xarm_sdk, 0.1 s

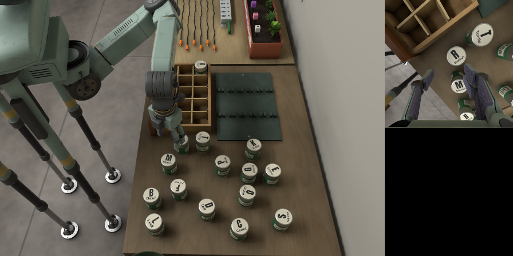R 487 -226 113, 1 1 -100, 69 -72 0, 66. Base. Camera 481 -780 930, 8 57 -82, 98 -19 -3
arm.set_servo_cartesian([486.7, -225.7, 112.6, -179.9, -0.6, 43.7])
arm.set_gripper_position(464)
base.move(0.0, 0.0, 0.0)

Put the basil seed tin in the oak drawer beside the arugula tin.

arm.set_servo_cartesian([455.1, -289.9, 112.5, -180.3, 0.1, 32.8])
base.move(-0.2, 0.0, 0.0)
